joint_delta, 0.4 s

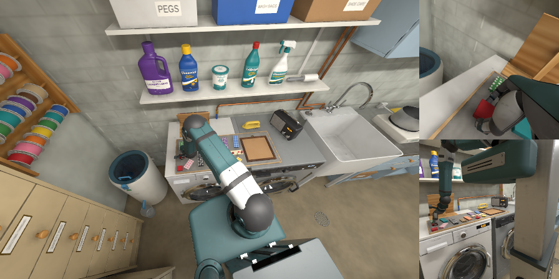R joints -17 74 94 -27 27, 609 201 25, 2 29 -96, 100 -7 0, 22, tips 16 20 124, 15 71 125, 7 44 73. Torso joints 864. Base. Camera 12 152 958, 58 -17 -79, -28 -96 0

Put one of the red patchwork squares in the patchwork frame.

R517453553495484484t500506499i500495499m500500496 B500500500
